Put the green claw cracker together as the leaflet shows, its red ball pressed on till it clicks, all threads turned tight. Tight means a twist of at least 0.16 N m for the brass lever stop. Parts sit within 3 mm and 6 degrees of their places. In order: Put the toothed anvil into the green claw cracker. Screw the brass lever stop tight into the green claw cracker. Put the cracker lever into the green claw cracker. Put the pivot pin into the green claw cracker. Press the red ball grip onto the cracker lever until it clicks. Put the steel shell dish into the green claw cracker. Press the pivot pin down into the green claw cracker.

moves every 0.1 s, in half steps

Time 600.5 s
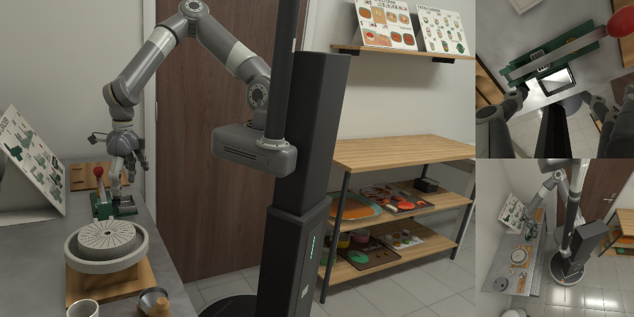C519 R420608490500600499504501600101t500436676i530625657m500561678r470625657e460480559

hold
R498504501t500502500
hold
hold
hold
R498502501
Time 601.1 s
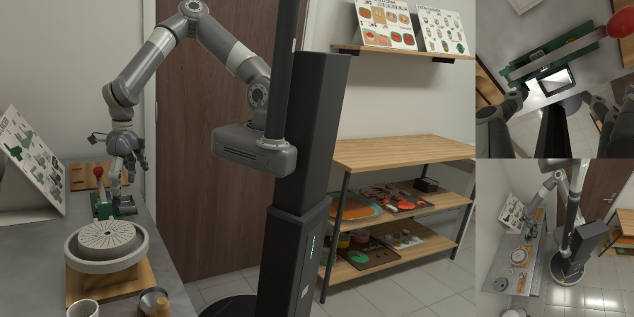C519 R420608490500600499504501600100t500437676i530625657m500561678r470625657e460480559

R500500500
R500498500
R502494499
R502490499
R503486500t500499500
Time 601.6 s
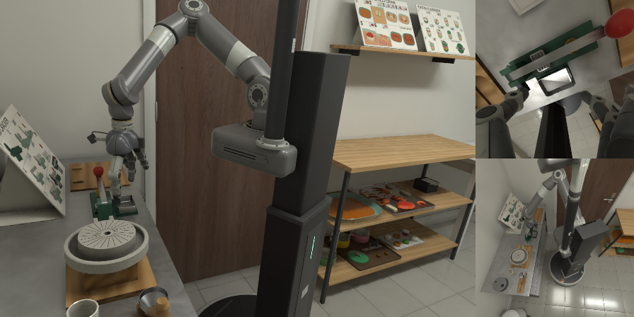C519 R420606490500600500504500600099t500438676i530625657m500561678r470625657e460479558

R505476504
R512464506
R520450510
R524440512
R520450510e539470513
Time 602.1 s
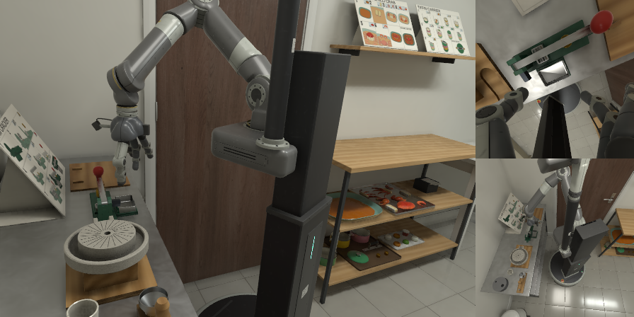C519 R423597491500600500504500600100t500437676i530625657m500561678r470625657e469470559

R515466507
R507482502
R501492502
R500498500
hold
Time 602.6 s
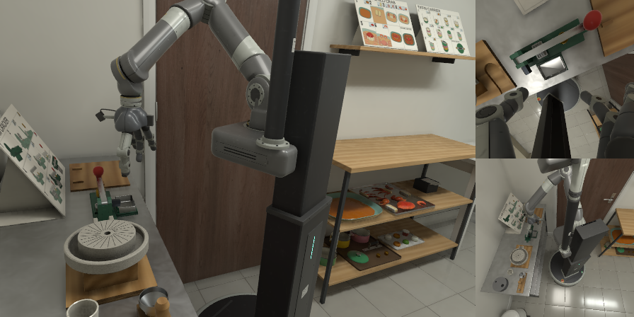C519 R426590493500600500504500600100t500437676i530625657m500561678r470625657e473468561

hold
hold
hold
hold
hold
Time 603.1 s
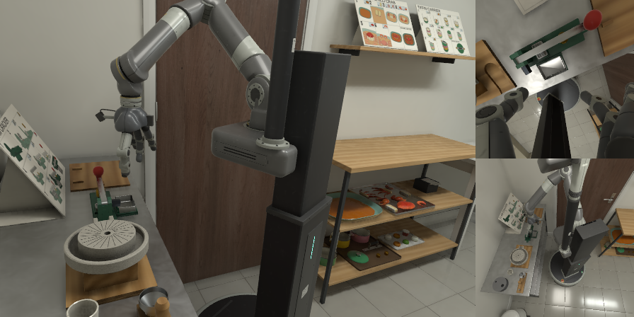C519 R426590493500600500504500600100t500437676i530625657m500561678r470625657e473468561

hold
hold
hold
hold
hold
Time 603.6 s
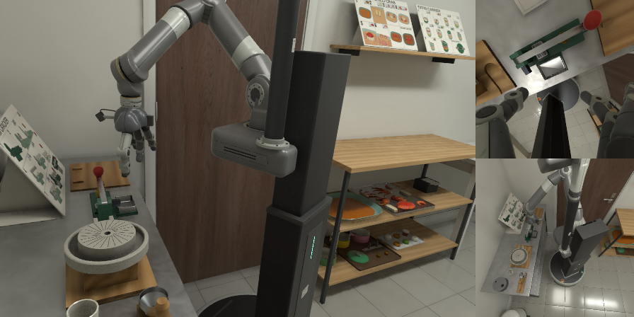C519 R426590493500600500504500600100t500437676i530625657m500561678r470625657e473468561

done
